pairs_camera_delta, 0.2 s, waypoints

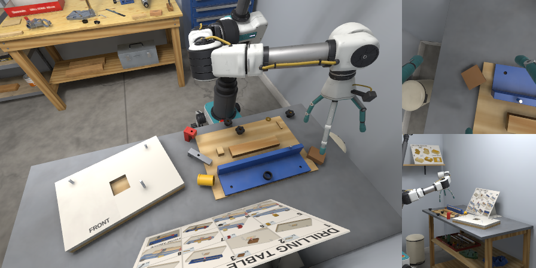R 434 -5 644, 24 76 60, -96 11 24, 175, tips 0 -96 200, 83 48 200, -83 48 200. Base. Camera 654, -2 -61 -79

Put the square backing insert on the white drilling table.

position x=+2 y=+1 z=-1 rotation rx=+0.6 ry=+0.1 rz=+1.2 grip=-2 thumb thumb_x=+0 thumb_y=+5 thumb_z=+0 index index_x=-5 index_y=-3 index_z=+0 middle middle_x=+5 middle_y=-3 middle_z=+0 | base forward=+0 left=+0 turn_left=+0.0
